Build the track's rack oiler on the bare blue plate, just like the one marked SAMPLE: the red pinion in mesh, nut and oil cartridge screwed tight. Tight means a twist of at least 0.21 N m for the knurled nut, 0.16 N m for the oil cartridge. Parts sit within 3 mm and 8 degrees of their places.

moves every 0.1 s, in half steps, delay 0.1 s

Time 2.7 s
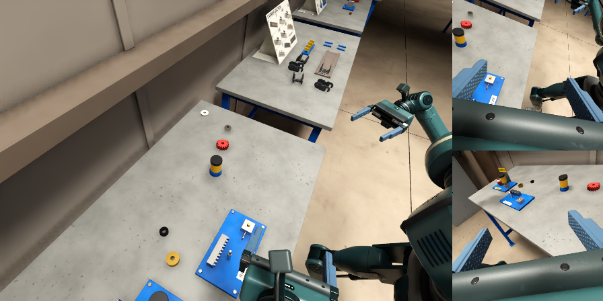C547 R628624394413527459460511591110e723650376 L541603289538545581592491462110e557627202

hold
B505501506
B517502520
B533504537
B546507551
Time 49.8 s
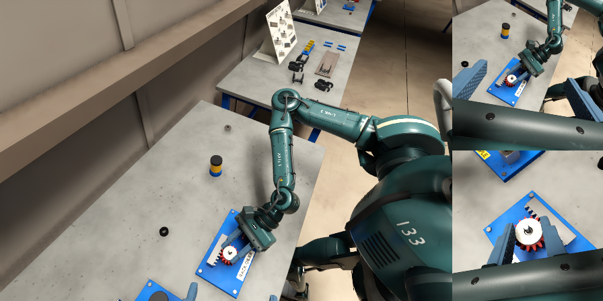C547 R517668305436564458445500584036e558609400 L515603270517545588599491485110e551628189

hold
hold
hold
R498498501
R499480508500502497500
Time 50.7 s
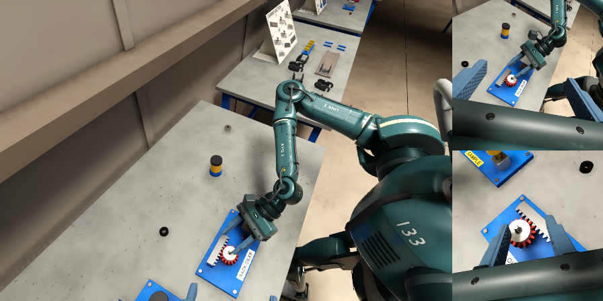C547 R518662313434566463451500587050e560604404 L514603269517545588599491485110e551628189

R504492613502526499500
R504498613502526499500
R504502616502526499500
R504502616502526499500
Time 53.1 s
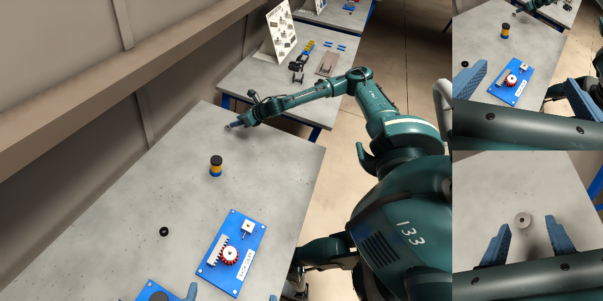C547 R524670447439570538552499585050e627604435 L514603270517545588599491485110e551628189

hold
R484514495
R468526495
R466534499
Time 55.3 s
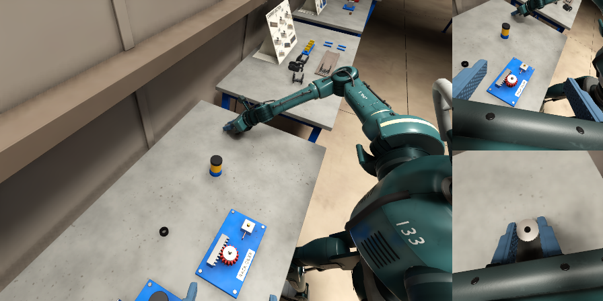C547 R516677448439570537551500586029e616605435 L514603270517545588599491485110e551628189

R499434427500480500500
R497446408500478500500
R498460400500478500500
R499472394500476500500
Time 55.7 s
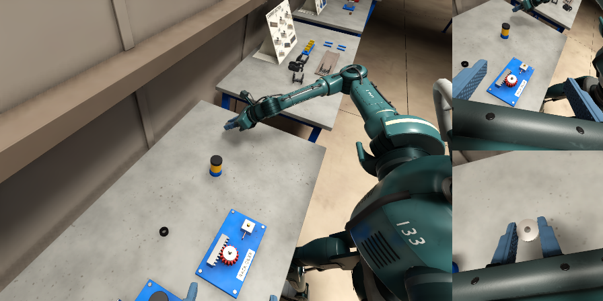C547 R516664432434570528539500592029e621603435 L515603270517545588599491485110e551628189

R498476390500476500500e486488498
R498480390500476500500e476484498
R500482389500476500500
R500486389500474500500
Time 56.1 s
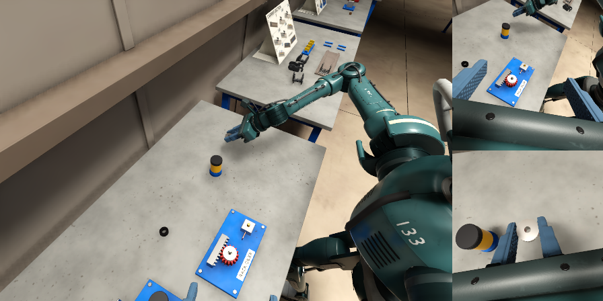C547 R515659409430570516522499598029e618601435 L514603270517545588599491485110e551628189

R500488389500474500500
R501490390500476500500
R501490390500476500500
R501492388500474500500
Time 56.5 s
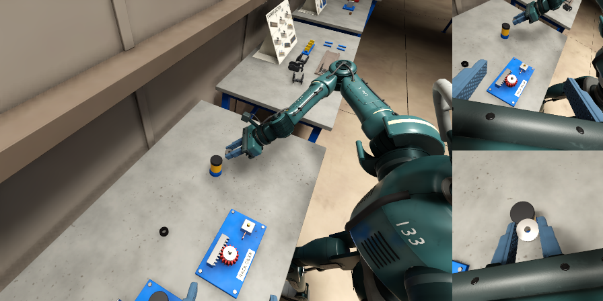C547 R515656385428570504504499600029e609599434 L514603270517545588599491485110e551628189

R501494388499476498500
R501494390498476501500e428484473
R502494389498476501500e425484465
R502496389500476500500e423490463
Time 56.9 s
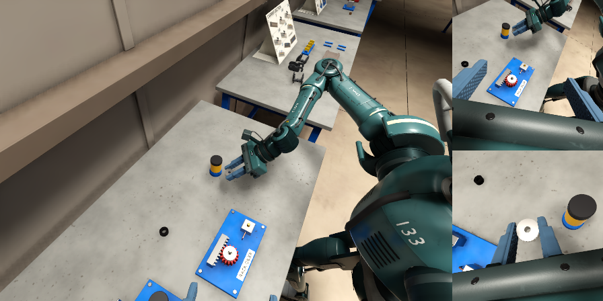C547 R515655361429569490486499599029e594597430 L514603270517545588599491485110e551628189

R502498389500474500500
R502498389500474500500
R502500389500476500500
R502502389500476500500
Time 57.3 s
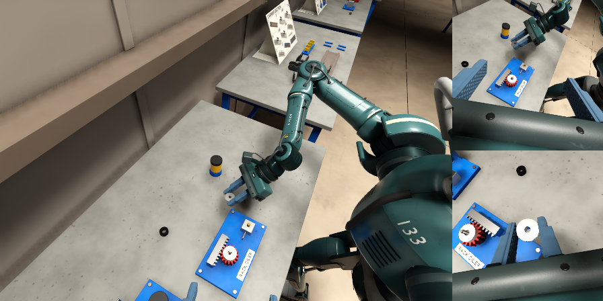C547 R516655338432570478468499595029e578595421 L515603270517545588599491485110e551627189

R502504389500476500500
R502508389498476501500
R503514396498476501500
R504522424500480500500
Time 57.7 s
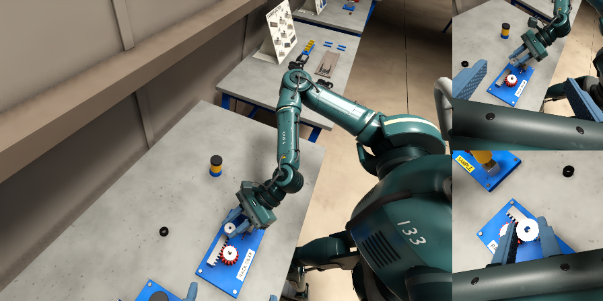C547 R516656314437570466452499588029e563596406 L514603270517545588599491485110e551627189

R503526452500488500500
R501518479500494500500
R501506494
hold
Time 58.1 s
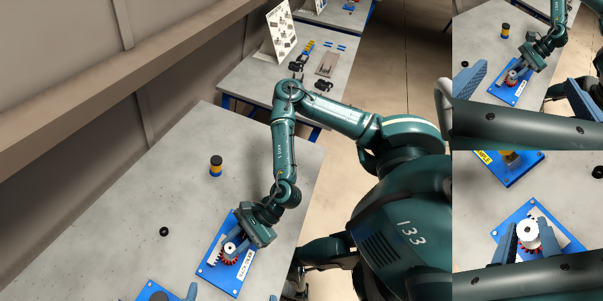C547 R517661305440570461445499583029e557600398 L514603270517545588599491485110e551627189

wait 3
R500502500
R503504500
R504508502
R502510503
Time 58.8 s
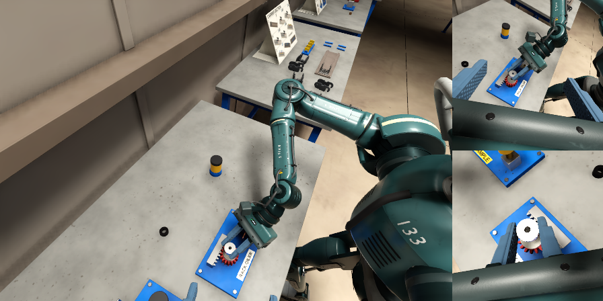C547 R517661305440570461445499583029e557600398 L514603270517545588599491485110e551627189

R500510500
R500510500
R500510500
R500510500
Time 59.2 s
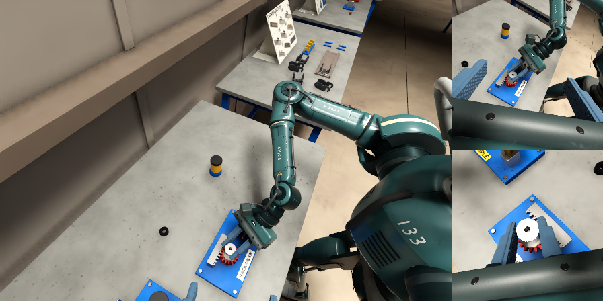C547 R517663305440570461445499583029e556601398 L515603270517545588599491485110e551627189

R500510500
R500510500
R498508501
R498506501
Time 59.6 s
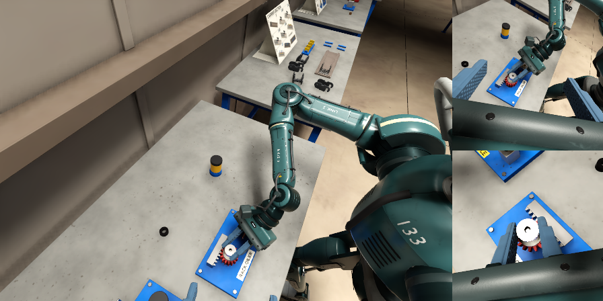C547 R517665305440570461445499583029e556603398 L514603270517545588599491485110e551627189

R498508501
R498510501
R500500500500500500500
R498500501
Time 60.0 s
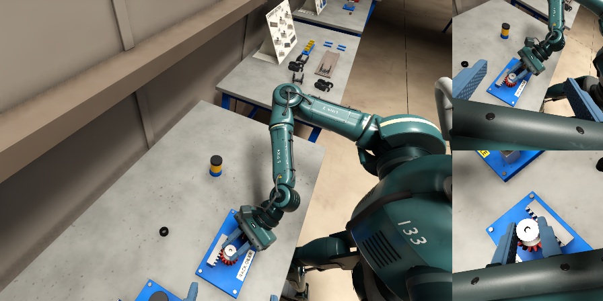C547 R517665305439569461445499583029e557604398 L515603270517545588599491485110e551627189

hold
hold
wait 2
R498500501500500500523
hold
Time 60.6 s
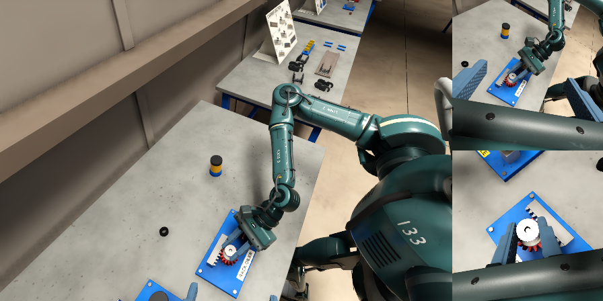C547 R517665305440569461445499583029e557604398 L515603270517545588599491485110e551627189

hold
hold
R500500500500500497500
R500498500506500488500
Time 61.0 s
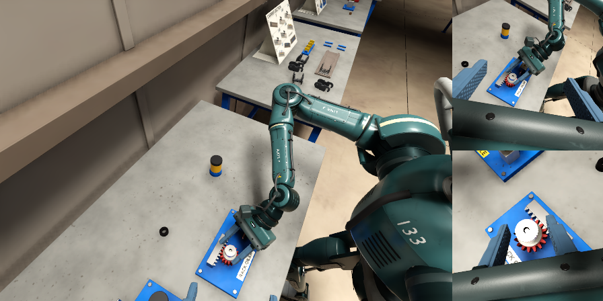C547 R517666305440569461445499583052e557604398 L515603270517545588599491485110e551627189

R500496497516500475500
R500496497525500463500
R502498499530502454500e480438442
R504502502532502450500
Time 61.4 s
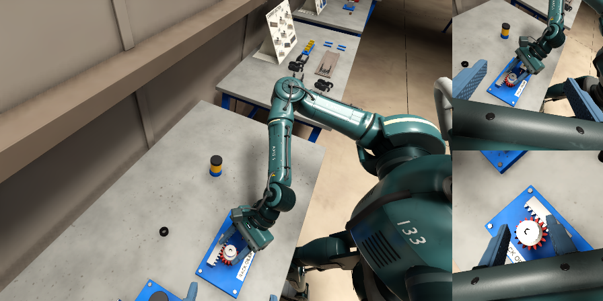C547 R517665305452582469445499583052e554594392 L515603270517545588599491485110e551627189

R506504501531500448500
R508506501530490454500
R508504501529474462500
R506504501520464474500
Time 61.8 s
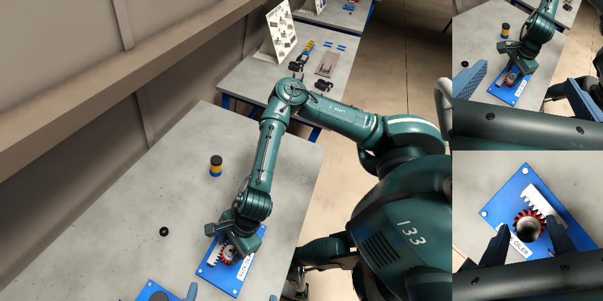C547 R518666306485598490443500582052e550589380 L514603270517545588599491485110e551627189

R503502500512462483500
R503502500507474492500
R501502502502488499500
R500502500
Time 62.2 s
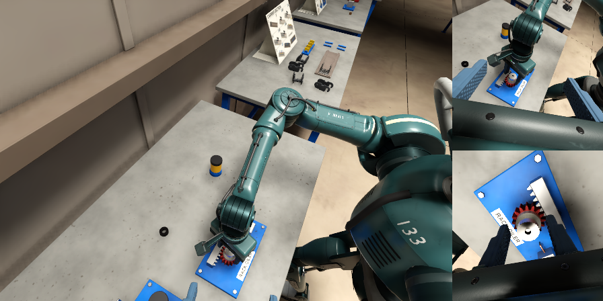C547 R519666306501600500425501567052e548592373 L514603270517545588599491485110e551627189

hold
hold
hold
R501500502500500500475
hold
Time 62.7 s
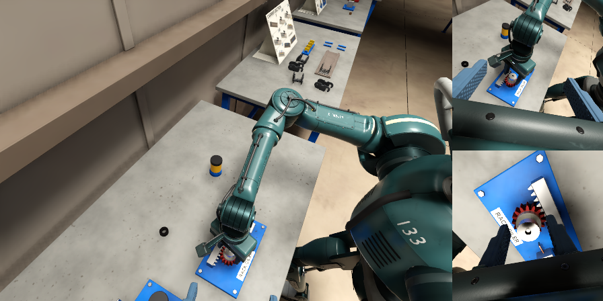C547 R519667306500600500424500565052e548592373 L515603270517545588599491485110e551627189

hold
hold
hold
hold
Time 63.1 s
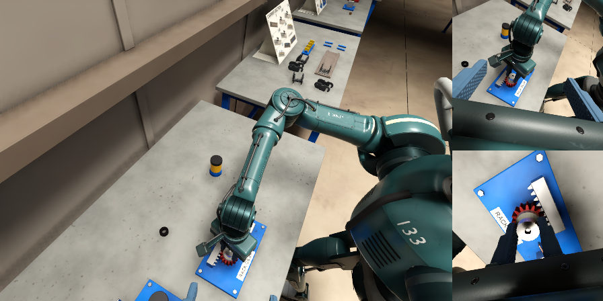C547 R519667306500600500424500565030e548592373 L514603270517545588599491485110e551627189

R500500500500502500500
R500500500502536499500e502492499
R500500500502582499500
R500502500500610497500e502484496
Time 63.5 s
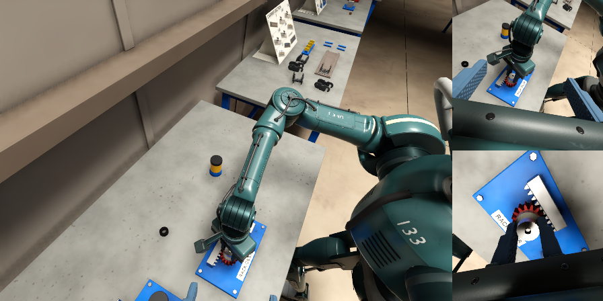C547 R519667306500600500438500578029e548592373 L514603270517545588599491485110e551627189

R502502499499616498500
R502502499500618497500e502482493
R500502497500620497500
R502500496500618497500
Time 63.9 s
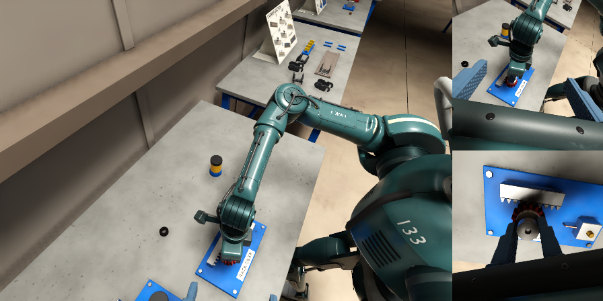C547 R519667307500600500518500598029e548588372 L514603270517545588599491485110e551627189

R502500496499618498500e503480490
R501500494499618498500
R499500493499618498500
R499500493499620498500e503480485
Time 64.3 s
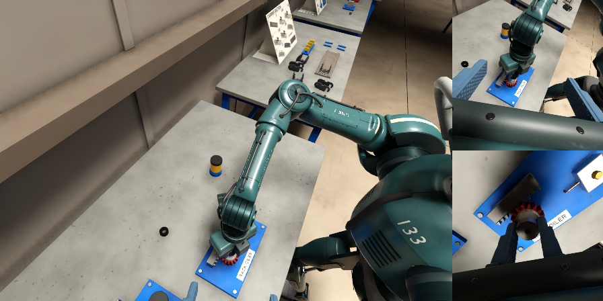C547 R519667307500600500587499549029e549584371 L515603270517545588599491485110e551627189

R498500494499620498500
R498500494499618498500e504478482
R497500492499618498500
R496500495499618498500e505476481
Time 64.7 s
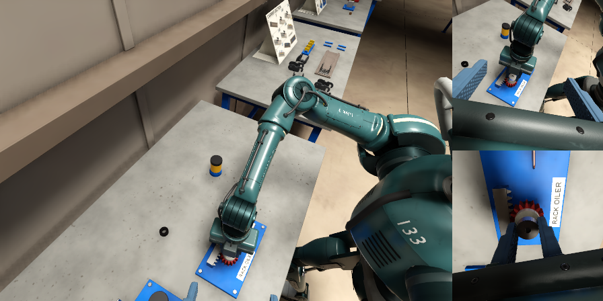C547 R519667307500600501593500464029e549580368 L515603270517545588599491485110e551627189

R496498495499618498500
R496498495499618498500e508474478
R498498494499618498500
R498498494499620498500
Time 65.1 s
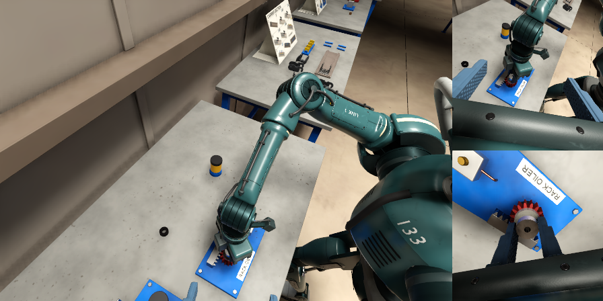C547 R519667307501600501533501405029e551575364 L515603270517545588599491485110e551627189

R498498494499620498500e505486491
R498498494497618500500e500496497
R498498494497618500500e500498500
R497498492499618498500e500500500
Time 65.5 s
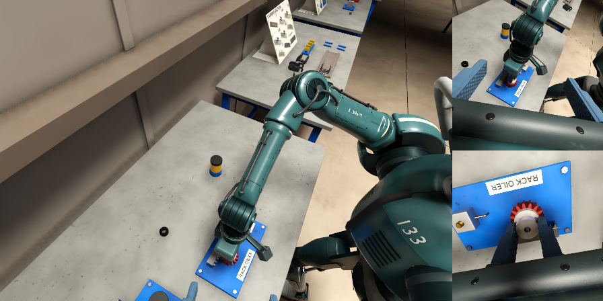C547 R519667307501600501448501414029e552572361 L515603270517545588599491485110e551627189

R497498492499618498500e500502500
R497498492497584500500e498504504
R497498492498538501500e498504504
Re498504501
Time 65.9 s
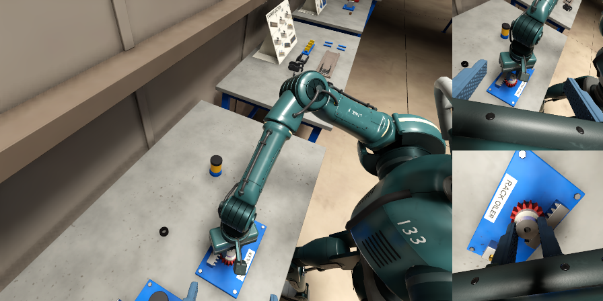C547 R519667307501600501405501468029e552572362 L515603270517545588599491485110e551627189

hold
R499500498500500500500
hold
hold
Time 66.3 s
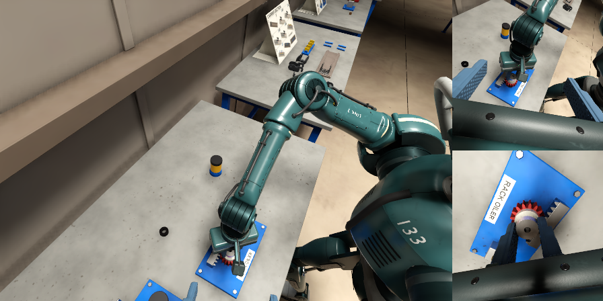C547 R519667307501600502405502470029e551573362 L515603270517545588599491485110e551627189

hold
hold
R500500500500500500500
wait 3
R500500500500500500510
hold
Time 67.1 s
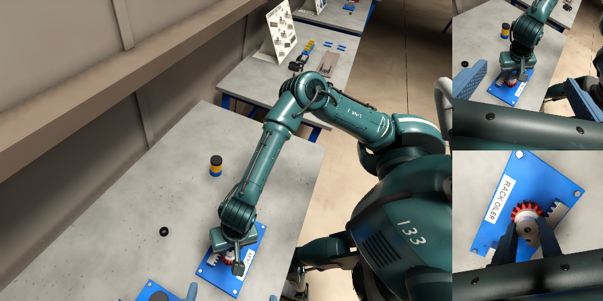C547 R519667307501600502405501470029e551573362 L514603270517545588599491485110e551627189

hold
hold
R499500498497480500500
R499498496496434501500
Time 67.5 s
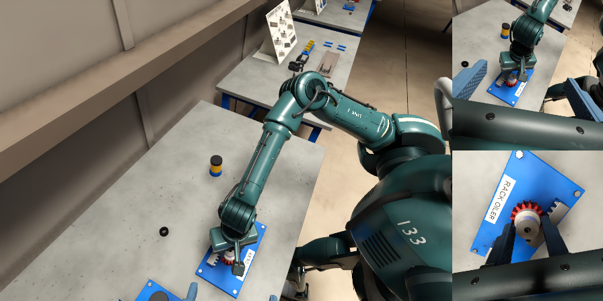C547 R519667307501600502405501469039e551573362 L515603270517545588599491485110e551627189

R496498495497398502500e493522521
R498500497500384503500
R500500500500382503500e494524518
R501500502500382503500
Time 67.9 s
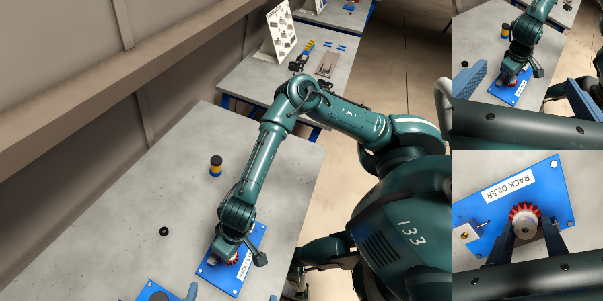C547 R519667306500600500450500413039e550577366 L515603270517545588599491485110e551627189

R501500502500382503500e494522515
R501502502501382502500
R500500500501382502500e496520511
R498500501498382501500
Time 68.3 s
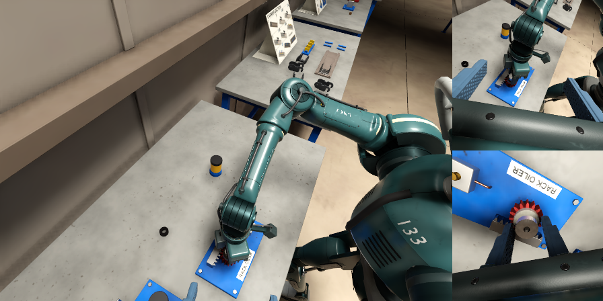C547 R519667306500600500535500406039e549582369 L515603270517545588599491485110e551627189

R500500500498382501500e497518510
R501500502500382503500
R501500502500382503500e498514507
R500500500500382503500
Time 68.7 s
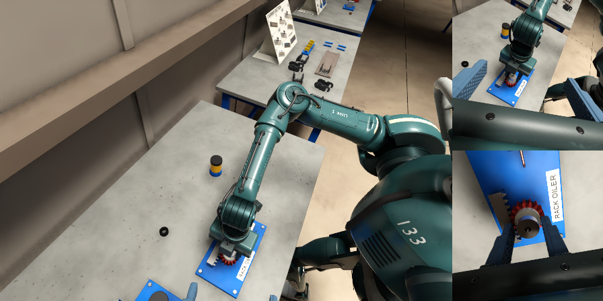C547 R519667307500600500594499466039e548586372 L515603270517545588599491485110e551627189

R500500500500382503500e498514504
R500502500501382502500
R500500500500380503500e498514504
R500500500500382503500
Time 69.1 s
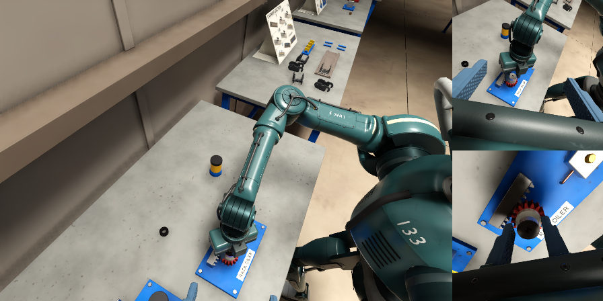C547 R519667306501600500586499550039e548590373 L515603270517545588599491485110e551627189

R500500500500382503500e498510501
R500500500498382501500
R500500500498382501500e498510501
R500502503500382503500
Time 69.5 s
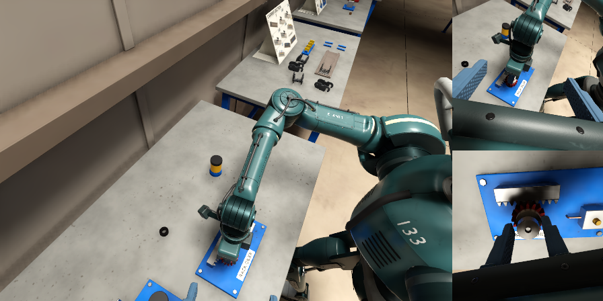C547 R519667306501600500517500599039e548593374 L515603270517545588599491485110e551627189

R500500500500382503500
R500500500500382503500e500508503
R500500500498400501488
R500500500500444500500
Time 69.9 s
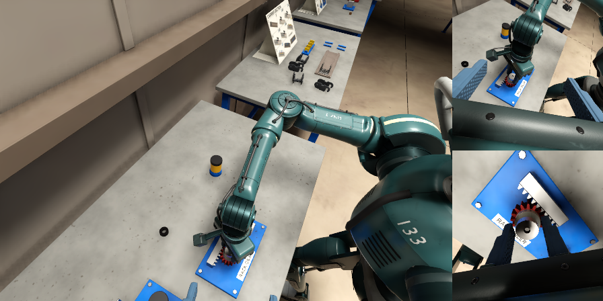C547 R519667307500600500437500577039e547595375 L514603270517545588599491485110e551627189

R500500500500482500500
R498500501
R498500501500520500500
R498500501500564500500e500490497
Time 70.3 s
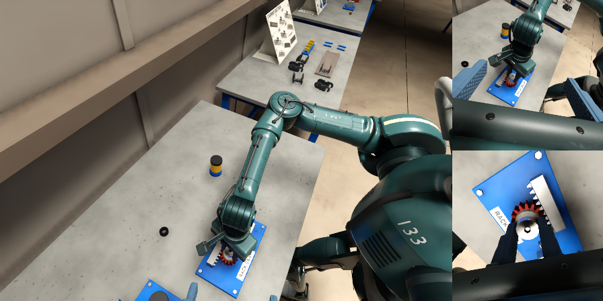C547 R519667306501600500426501568029e547596375 L515603270517545588599491485110e551627189

R498500501502604499500
R498500501500620497500
R498500501500624497500e500490497
R498500501502622499500
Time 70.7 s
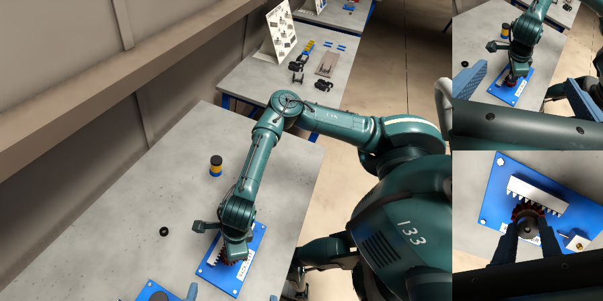C547 R519667306501600500490500600029e547594374 L515603270517545588599491485110e551627189

R498500501502622499500e501484494
R498500501502622499500
R497500500500622497500e502486496
R497500500500622497500
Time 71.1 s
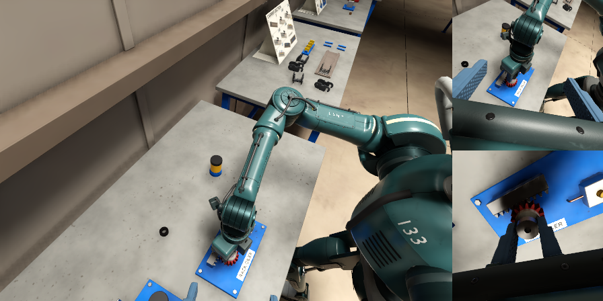C547 R519667307501600500572500570029e548592374 L515603270517545588599491485110e551627189

R497500500502622499500e502482493
R497500500502620499500
R499500498502620499500e504480495
R497498500500622497500
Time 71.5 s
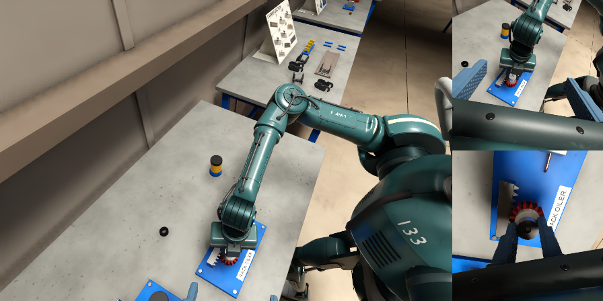C547 R519667307501600500599499487029e548589372 L515603270517545588599491485110e551627189

R497498500500622497500e503480490
R497498500500622500500
R496498498500620500500e504478489
R496498498499620498500
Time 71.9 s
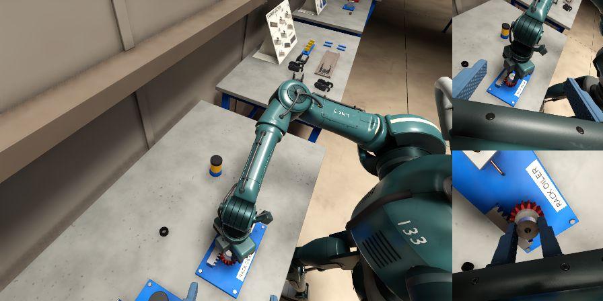C547 R519667307500600500552500415029e548585371 L515603270517545588599491485110e551627189

R496498498500620497500e505478486
R496498498499622498500
R496498498499622498500e506472482
R496498498499622498500
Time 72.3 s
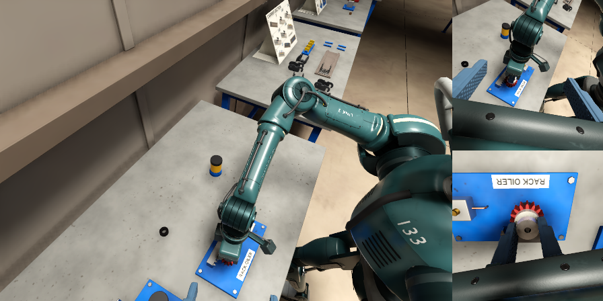C547 R519667307501600500467500406029e549580368 L515603270517545588599491485110e551627189

R498498497500620500500
R498498497500620500500e509470475
R498498497500604500500
R498498497500558500500
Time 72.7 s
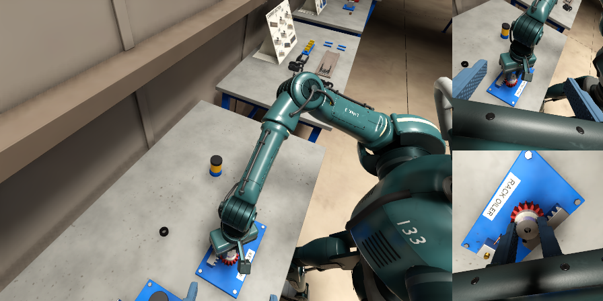C547 R519668307501600500406501465029e551575364 L515603270517545588599491485110e551627189

hold
hold
R500500500500500500500
hold
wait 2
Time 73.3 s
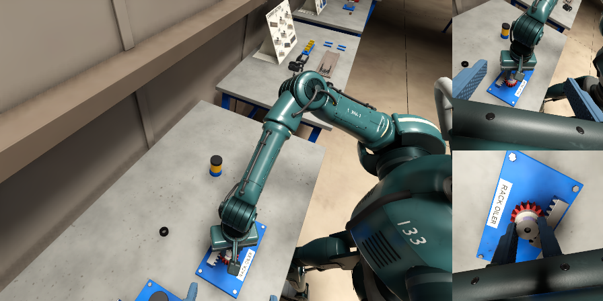C547 R519668307501600501402501481029e551573362 L515603270517545588599491485110e551627189

R500500500500500500510
hold
hold
hold
R500500500500498500500
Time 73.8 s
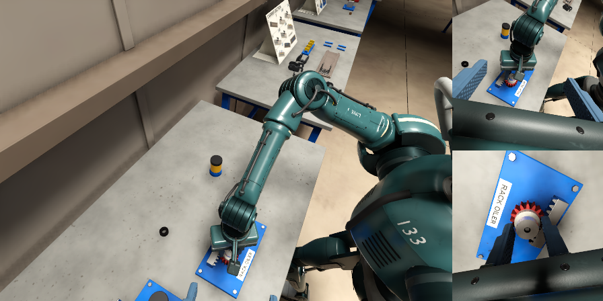C547 R519668307500600501402501481039e551573362 L514603270517545588599491485110e551627189

R499500498498468501500
R498498497498422501500
R499498498498392501500e492524519
R498500501500384503500
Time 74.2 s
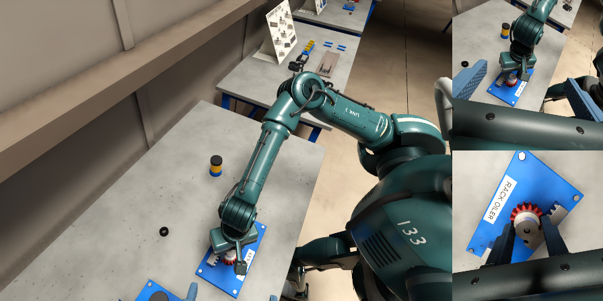C547 R519667306500600500410500456039e551575365 L515603270517545588599491485110e551627189

R500500500500382503500
R500500500501380502500e494524515
R500500500501382502500
R500500500500382503500e497518512
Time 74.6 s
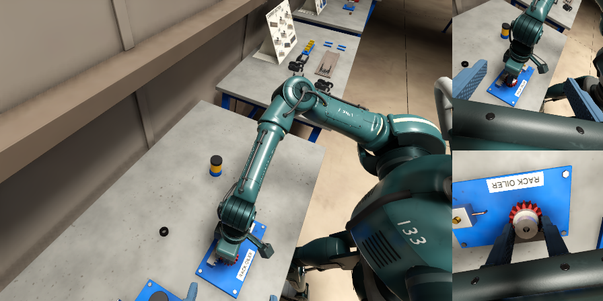C547 R519667307501600500476500403039e549581368 L514603270517545588599491485110e551627189

R501502502500382503500
R501500502500382503500e497518510
R501500502501382502500
R500500500500382503500e496516505
